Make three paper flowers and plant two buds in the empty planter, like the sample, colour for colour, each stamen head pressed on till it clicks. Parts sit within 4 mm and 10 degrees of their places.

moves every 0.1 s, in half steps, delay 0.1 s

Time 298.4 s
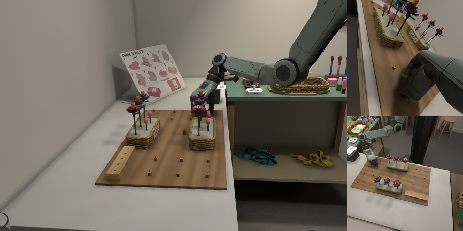C520 R528618570497600498419497441001t522540628i525568630m508552585r487548575e605560525

Rm500500496r500500497
Rm500500496r500501497
hold
R500494500m500501498r500501498
R500488500
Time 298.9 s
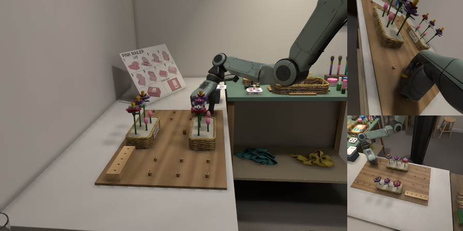C520 R528618570497600498419497441001t523540628i525568630m508552579r487549571e605560525

R500486500r500501499
R500486500
R500484500
R500484500
R500486500
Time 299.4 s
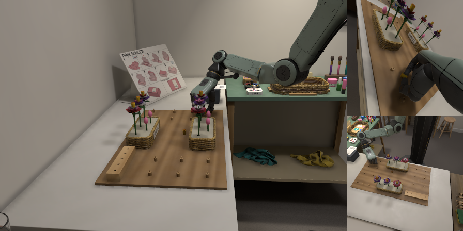C520 R528614570497600498419497441001t523540628i525568630m508553578r487550570e605560525

R500486500
R500486500
R500486500
hold
hold
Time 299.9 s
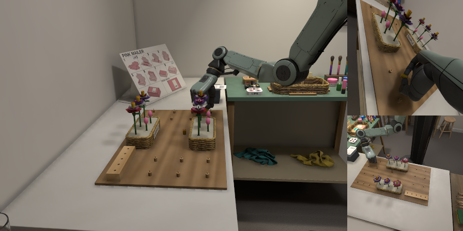C520 R529610570497600498419497441001t523540628i525568630m508553578r487550570e605560525

R500500500
hold
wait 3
R500480497
R499456496
R498432487504500502500
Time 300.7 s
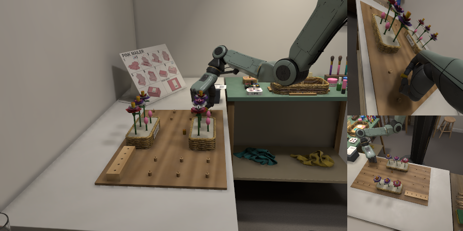C520 R529607569497600498419497441001t523540628i525568630m508553578r487550570e604560525

R497416475508502504500
R499418464515504507500
R499426457519506509500
R496432449521508509500
R495436437525508512500
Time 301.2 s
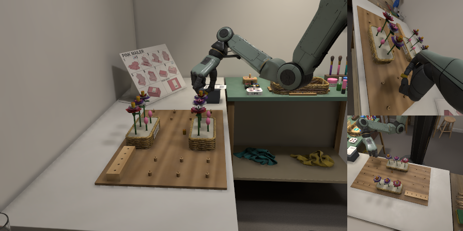C520 R528586561491599511417499444001t523540628i525568630m508553578r487550570e608564516

R493440424526506513500
R492446413526508513500
R491454406526508513500
R490466409526508513500
R492474413526508513500
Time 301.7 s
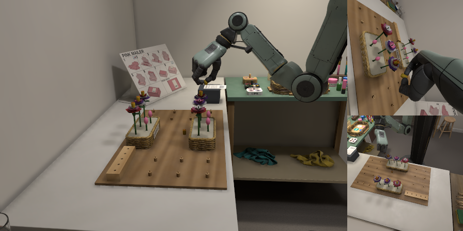C520 R525571540481591537413502451001t523540628i525568630m508553578r487550570e616570498

R493482420522506511500
R493488424520504511500
R494492429520504511500
R492496430519504509500
R492500433517504510500
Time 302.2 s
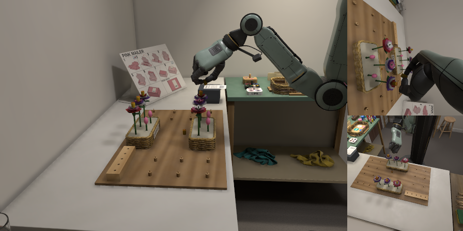C520 R523566519476578557410503457001t523540628i525568630m508553578r487550570e628572488

R493502434517506510500
R494506433519506509500
R493510431519504509500
R493512431519504509500
R492516430520506511500
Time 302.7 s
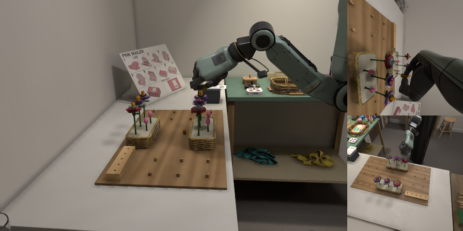C520 R521567501473565571407502462001t523540628i525568630m508553578r487550570e634572487

R491522428520506511500
R492526425521506509500
R490538419525506512500
R490550412526508513500
R490556416526508513500
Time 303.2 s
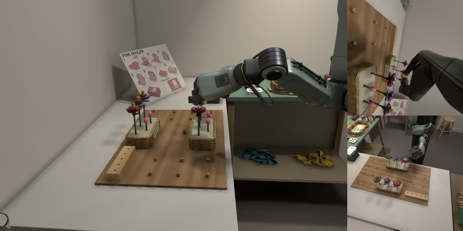C520 R518574480472545585405499469001t523540628i525568630m508553578r487550570e631572484

R489558429525506512500
R493562441522506511500
R496566452517504507500
R496570459513502505500
R496580466508502504500
